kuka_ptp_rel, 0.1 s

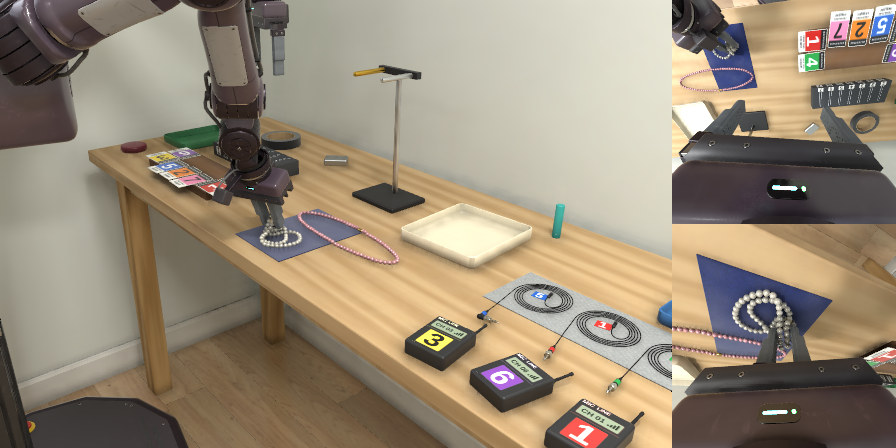R joints -59 137 27 125 -23 -15 119, 441 -164 32, 34 25 -91, -59 81 0, 19. L joints 131 4 -117 77 -78 44 158, 512 7 291, 0 0 -100, 0 100 0, 110. Torso joints 695. Camera 48 -1183 506, 42 81 -41, 89 -46 0

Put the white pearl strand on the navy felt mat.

R: PTP_REL {A1 0.10, A2 -0.16, A3 -0.12, A4 0.07, A5 0.02, A6 0.01, A7 -0.14}
R: GRIP(32.5)
